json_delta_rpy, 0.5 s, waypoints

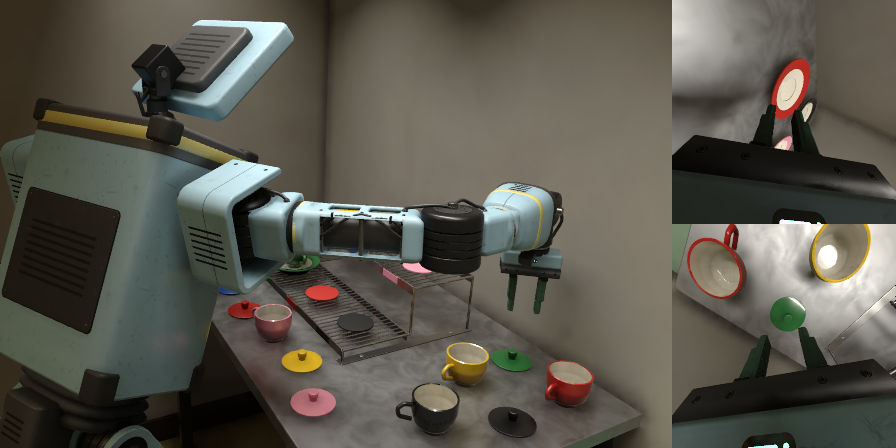R 456 -632 142, -1 0 -100, -34 94 0, 40. L 580 289 82, 75 21 -62, 60 16 78, 23. Base. Camera -662 -858 666, 81 49 -32, 53 -85 3

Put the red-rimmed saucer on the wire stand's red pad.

{"right": {"position": {"x": 0.1, "y": 0.4, "z": 0.1}, "rotation": {"roll": -0.1, "pitch": 0.0, "yaw": 0.0}}, "left": {"position": {"x": 39.8, "y": 9.6, "z": -50.3}, "rotation": {"roll": 0.4, "pitch": -0.3, "yaw": 0.0}}, "base": {"forward": 0.0, "left": 0.3, "turn_left": 0.0}}
